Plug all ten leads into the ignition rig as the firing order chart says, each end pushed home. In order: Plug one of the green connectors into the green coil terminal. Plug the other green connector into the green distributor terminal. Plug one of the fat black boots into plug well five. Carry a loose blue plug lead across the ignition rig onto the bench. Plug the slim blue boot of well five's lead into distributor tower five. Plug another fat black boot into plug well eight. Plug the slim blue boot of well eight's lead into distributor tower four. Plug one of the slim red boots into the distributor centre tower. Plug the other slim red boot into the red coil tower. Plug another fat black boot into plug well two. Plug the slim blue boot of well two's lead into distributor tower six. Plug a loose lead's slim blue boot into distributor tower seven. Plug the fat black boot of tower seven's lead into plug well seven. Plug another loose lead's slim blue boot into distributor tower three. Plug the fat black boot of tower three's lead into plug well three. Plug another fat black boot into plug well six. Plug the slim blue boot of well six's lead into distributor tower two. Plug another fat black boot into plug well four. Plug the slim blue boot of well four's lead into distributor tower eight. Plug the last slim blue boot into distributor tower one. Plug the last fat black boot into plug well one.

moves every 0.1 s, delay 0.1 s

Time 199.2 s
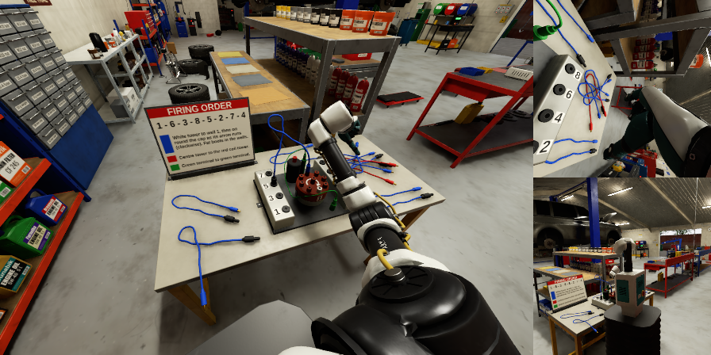C543 R587597402568573496508498600071t516488623i516606624m507543574r490540566l478539560e570601314 E470542

B486480522
B485478523
B484476525
B482474527
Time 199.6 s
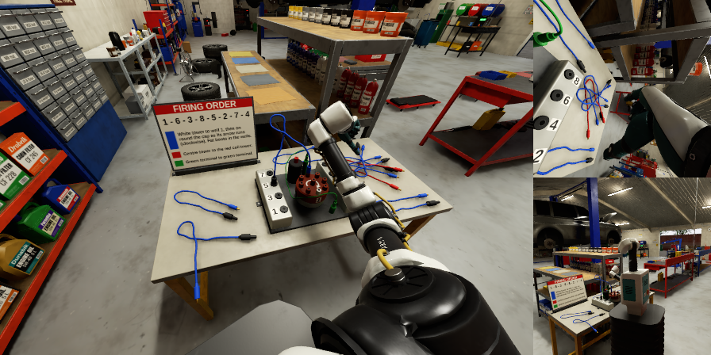C543 R587597402568573496508498600071t516488623i516606624m507543574r490540566l478539560e570601314 E470542

B481472530
B480470531
B479468533
B479467534
